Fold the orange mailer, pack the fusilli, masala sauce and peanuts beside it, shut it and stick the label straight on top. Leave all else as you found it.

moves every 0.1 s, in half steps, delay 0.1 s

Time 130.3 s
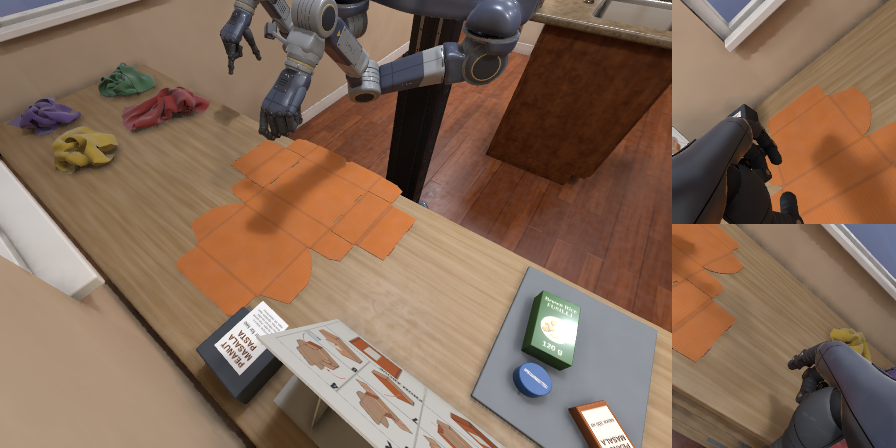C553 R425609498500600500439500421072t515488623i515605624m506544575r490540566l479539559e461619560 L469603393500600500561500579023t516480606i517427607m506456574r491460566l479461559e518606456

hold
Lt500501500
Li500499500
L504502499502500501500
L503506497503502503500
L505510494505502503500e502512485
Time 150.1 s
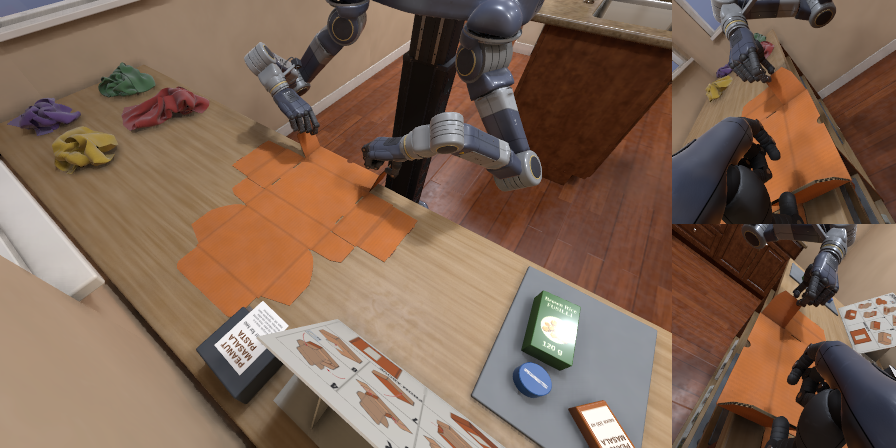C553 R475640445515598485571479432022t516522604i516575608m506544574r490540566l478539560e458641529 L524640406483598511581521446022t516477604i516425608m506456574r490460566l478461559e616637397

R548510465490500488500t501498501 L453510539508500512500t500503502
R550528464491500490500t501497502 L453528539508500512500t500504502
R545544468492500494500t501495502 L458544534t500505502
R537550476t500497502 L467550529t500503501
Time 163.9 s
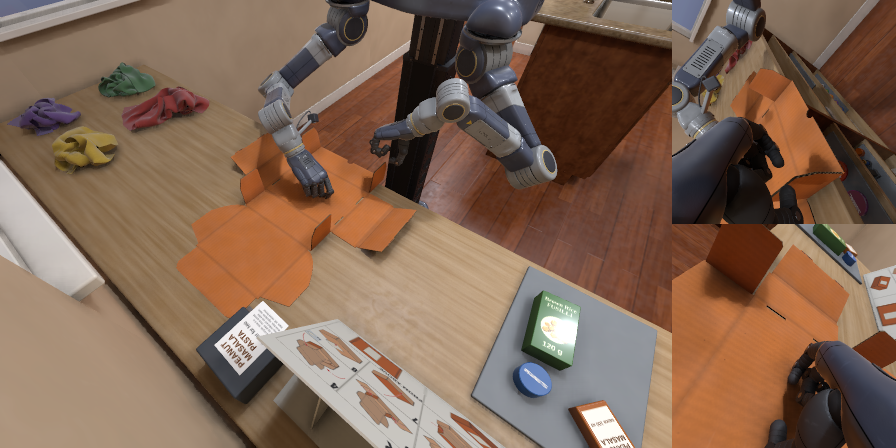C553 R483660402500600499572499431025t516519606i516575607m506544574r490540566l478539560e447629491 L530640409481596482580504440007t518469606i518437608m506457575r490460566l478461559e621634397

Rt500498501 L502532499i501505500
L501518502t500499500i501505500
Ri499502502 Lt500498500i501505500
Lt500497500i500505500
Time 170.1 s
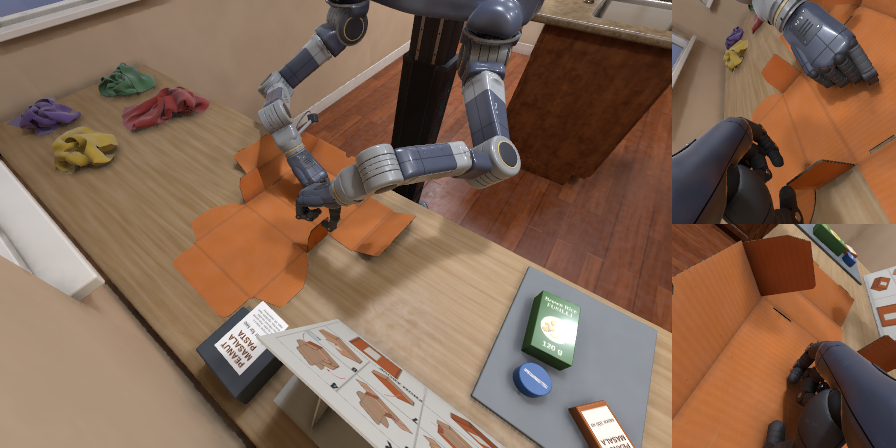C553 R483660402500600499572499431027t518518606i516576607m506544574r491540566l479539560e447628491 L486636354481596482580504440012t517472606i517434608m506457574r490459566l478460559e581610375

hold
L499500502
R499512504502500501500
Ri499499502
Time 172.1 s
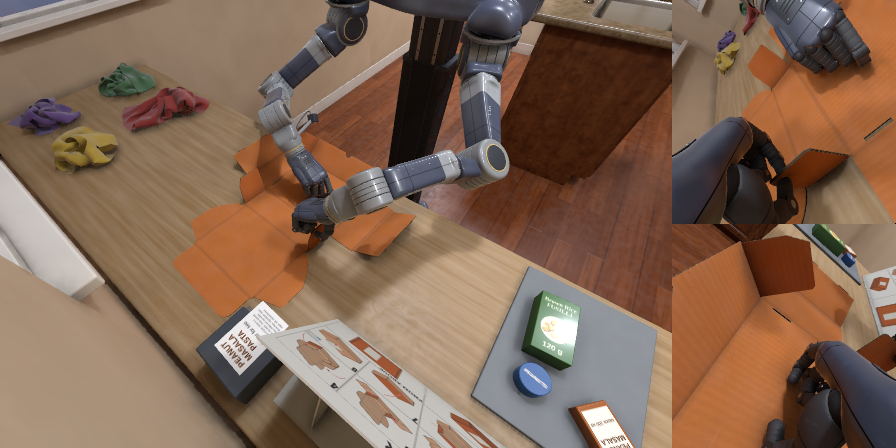C553 R483660402501600499572499431026t519518606i516576607m506544574r491540566l479539560e447629491 L483645352480596483576505435000t518462606i519448608m507457570r490460563l479460556e577613377

Lm500500497l500500498
Lm500500497r500500497l500499498
L502498501
L506494505m500500497r500499497l500499498
Ri500498502 L509490508
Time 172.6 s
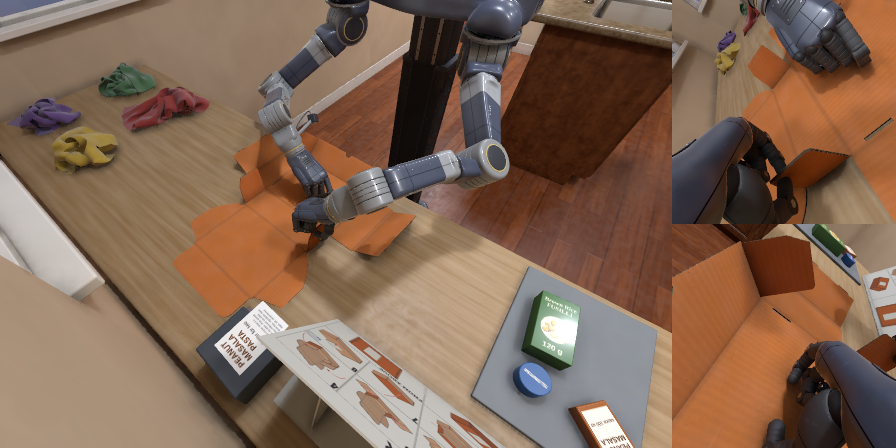C553 R483660402501600499572499431026t518518606i516576607m506544574r491540566l479539560e447629491 L483645352480596483576505435000t518462606i519448608m507456566r490460559l479460554e577613377

L510486514
L517484520m500499498r499499498l500499498e520496496
L521480527
Ri499500502 L525480534
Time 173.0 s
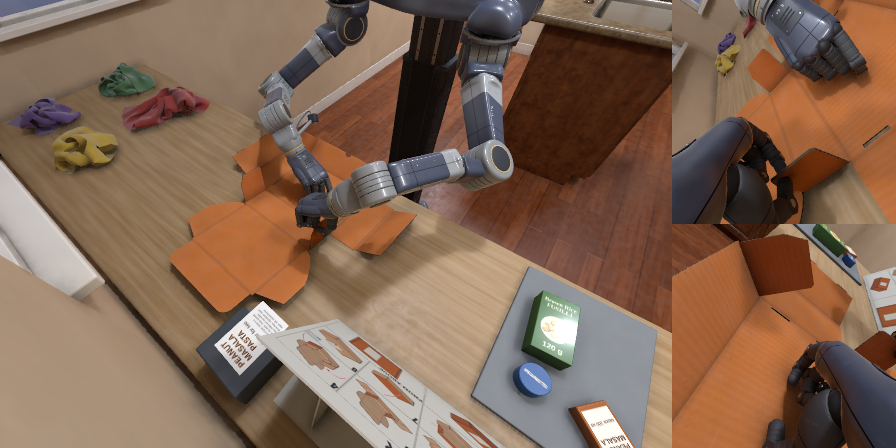C553 R483660402501600499572499431025t518519606i517574607m506544574r491540566l479539560e447628491 L486642356480596483576504436000t518462606i519448609m507456564r490458557l478459552e582613376

Rt499498500i499501502 L527486542
Rt500498500 L530492545
Ri499503502 L532496549
Rt499498500i498504502 L532508551
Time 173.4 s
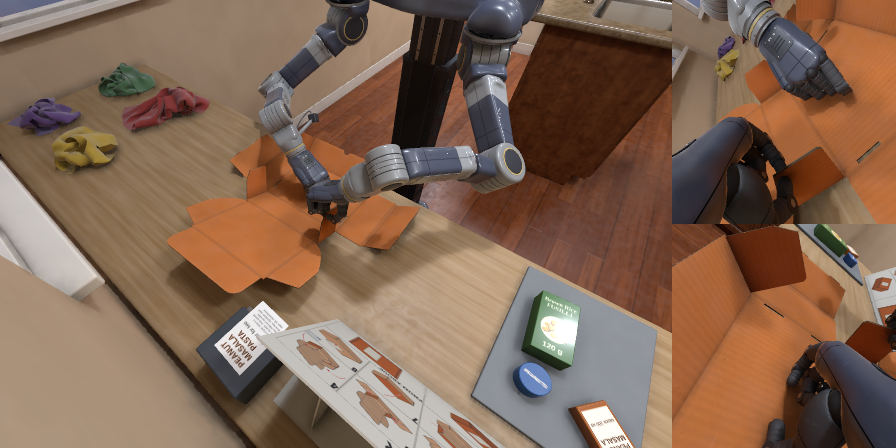C553 R483660402501600500572499431024t518519606i517572607m506544574r491540566l479539560e447628491 L492640363479596482577504436000t517462606i519448609m507455563r490458556l478458551e589617377

Ri499505502 L532520549i506522480r500499500e535524512
L530532545
Ri498506502 L528542537
R496494499 L523546528t504480487
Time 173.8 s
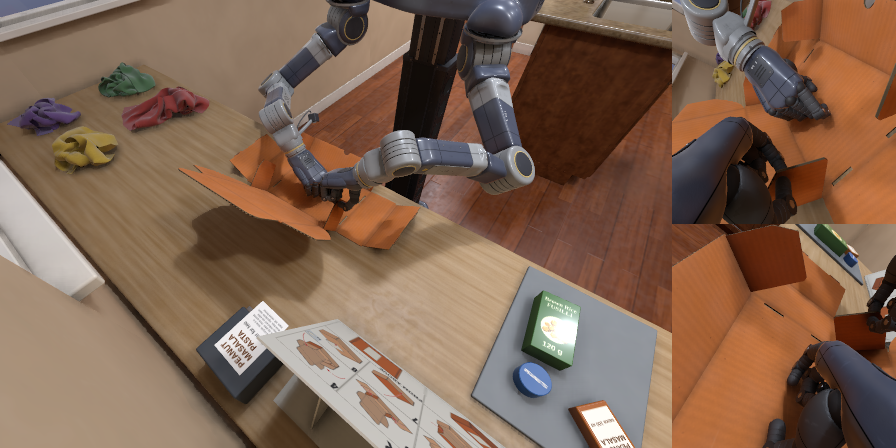C553 R483660403500600499572499431025t518519606i517573607m506544574r491540566l479539560e447628491 L499641373479596482577505436000t517462605i519448609m507455563r490457556l478458551e597623380

R496464495500502500500i498506503 L516546518t503479487i505521482
R498428492500504500500t499500500i499502501 L509538508
R500406494500506500500i500498499
R499404504494504502500t499501500i501496498e478456490 L502510501
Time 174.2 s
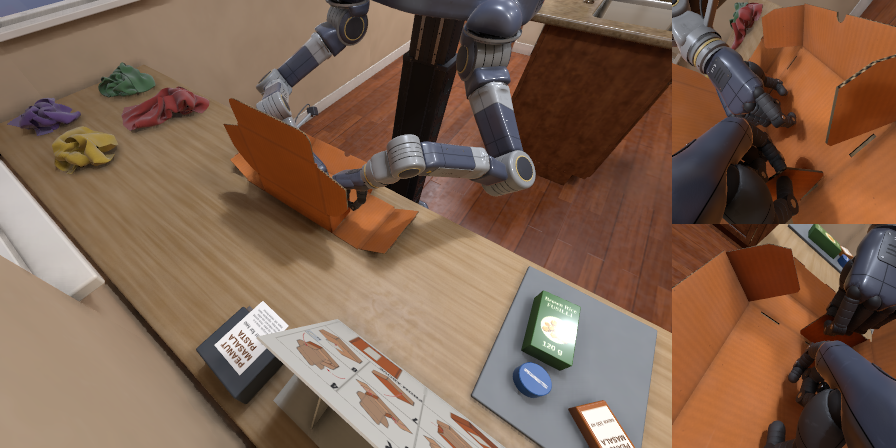C553 R482650401500600500571500429029t517518606i515579609m506544574r491540566l479539560e445623488 L502648377480596482576505436000t518462605i519448608m507455563r490457556l478458551e600627383

R492412521484500503500e478472517
R484434536475496501500e486500544
R480458544470492503500
R481476548468490504500
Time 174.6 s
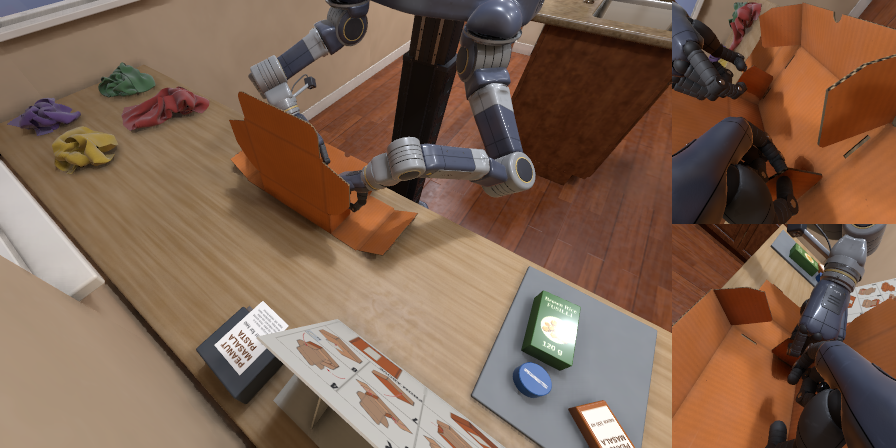C553 R480633406498599486572491431026t516518606i516575608m506544574r491540566l479539560e442622496 L502648377480596483576505436000t518462605i519448609m507455563r490457556l478458551e600627383

R481486548467490502500
R479490548467492502500
R479492548468492504500
R481492548470490503500
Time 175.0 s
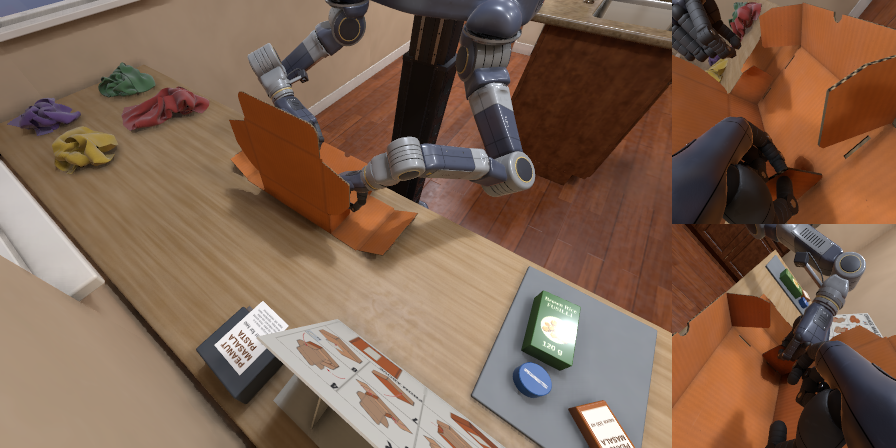C553 R475629415498592461576476440026t516518606i516575608m506544574r491540566l479539560e448633513 L502648377480596483576505436000t518462605i519448609m507455563r490457556l478458551e600627383

R481492548470490503500e545544559
R479492546468492504500
R479492546468492504500
R480492546470490503500
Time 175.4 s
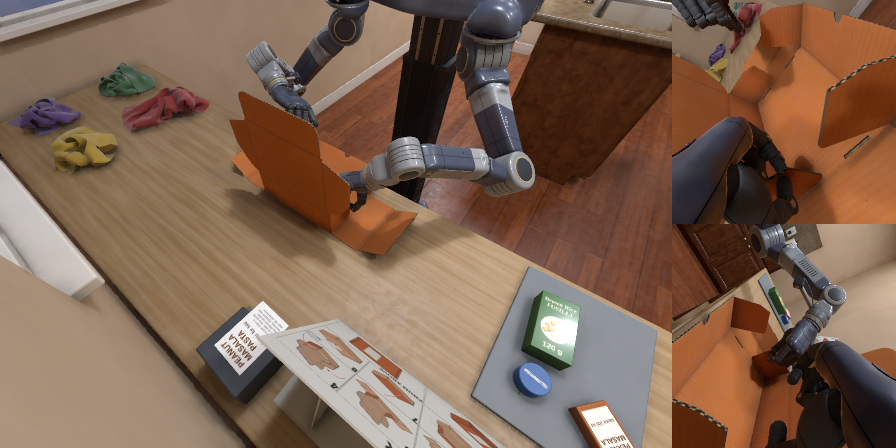C553 R471627425499579439581465453026t516518606i516575608m506544574r491540566l479539560e461644525 L502648377480596483576505436000t518462605i519448609m507455563r490457556l478458551e600627383

R482492543470490505500
R485494534478494503500
R495496516490496501500 Lt503479485
hold
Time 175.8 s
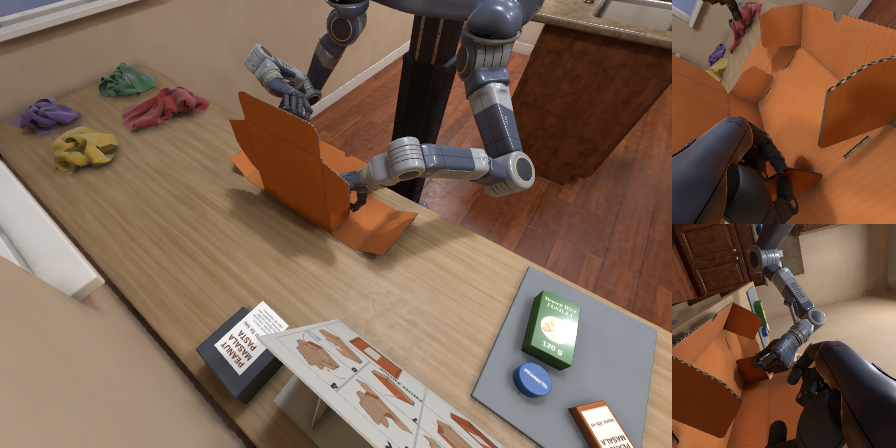C553 R467625432500566425584459464026t516518606i516575608m506544574r491540566l479539560e470650528 L502648377480596483576505436000t518462605i519448609m507455563r490457556l478458551e600627383

hold
hold
hold
Ri500501500
Rt514505504i500507502m500500505r500500501
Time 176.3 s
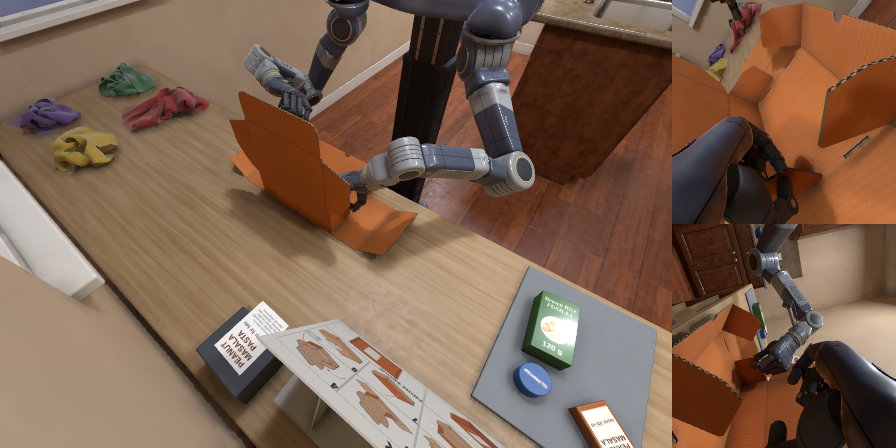C553 R467625432501566425584459465026t516518606i516575608m506544574r491540566l479539560e470650528 L502648377480596483576505436000t518462605i519448609m507455563r490457556l478458551e600627383

Rt538525501i501532507m498510532r499498514l500499506
R501500502t549546490i504549502m497554551r496524546l496507529
Rt537561475i507552490m498597529r493575548l487540544
Rt508561466i508532487m500597493r493604512l480577522
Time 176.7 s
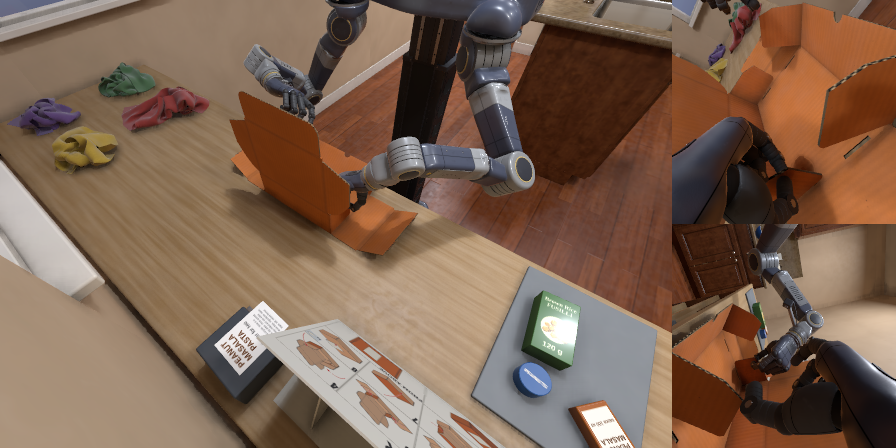C553 R467625432501566425584459465035t568560600i520625611m503595627r487564614l475547591e470650528 L502648377480596483576505436000t518462605i519448609m507455563r490457556l478458551e600627383

Rt490543474i507515490l482571498
Ri504508493r499535479l495544482
Rt491507496i502505494m500505495r500509492l501511492
R500504500t494502500l502506494
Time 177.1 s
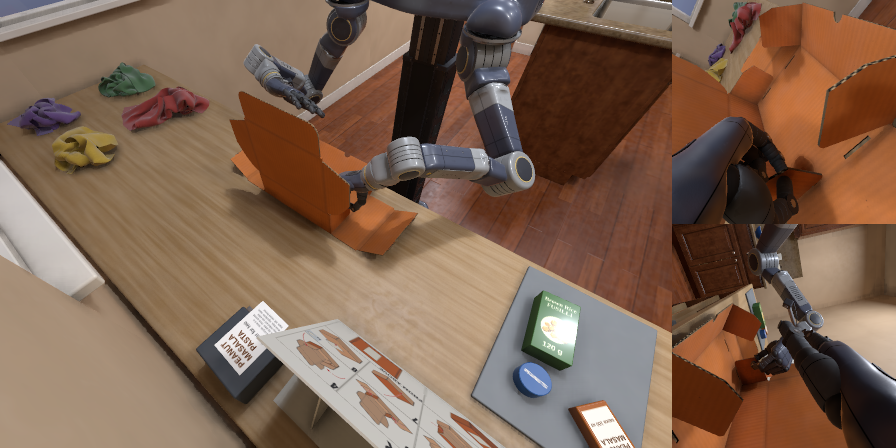C553 R467625432501566425584459465030t559603574i527643598m504653603r483644599l459620589e470650528 L502648377480596483576505436000t518462605i519448609m507455563r490457556l478458551e600627383

R500524500499500502500
R501548502495498504500i500499500
R501564502493496504500i500499500e556526500
R500570500495494504500i500503496
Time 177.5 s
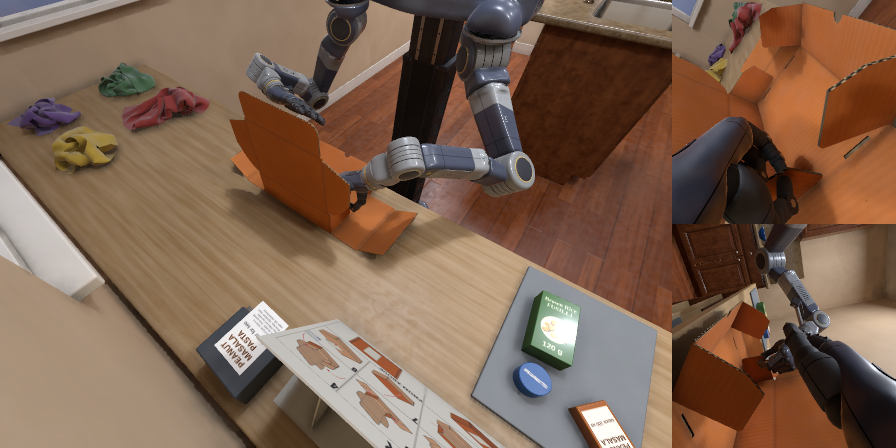C553 R467634432501563423586460468028t555604574i526639603m504654602r483645598l460623585e479654527 L502648377480596483576505436000t518462605i519448609m507455563r490457556l478458551e600627383

R493558492501496502500
R487540483505498496500i501505494
R485524479515500489500
R487514483526500482500
